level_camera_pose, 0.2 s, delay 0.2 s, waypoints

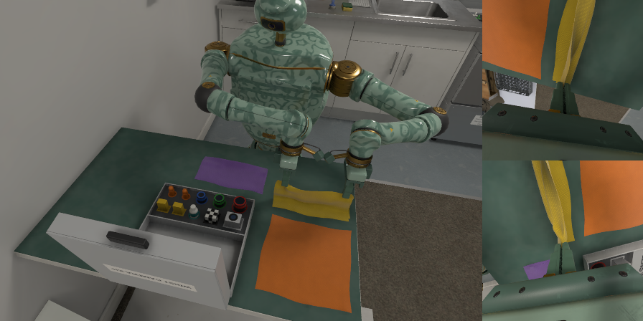R 152 709 654, -3 99 -12, -22 -12 -97, 2. L 335 708 606, -3 99 -12, 23 13 97, 2. Base. Camera 798, 1 69 73, 100 -1 0
R538677414497599488478488403002 L584677402497599488523513597002 B500500500

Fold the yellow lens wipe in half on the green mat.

R539682420499600494478494403000 L585683408499600494522506597000
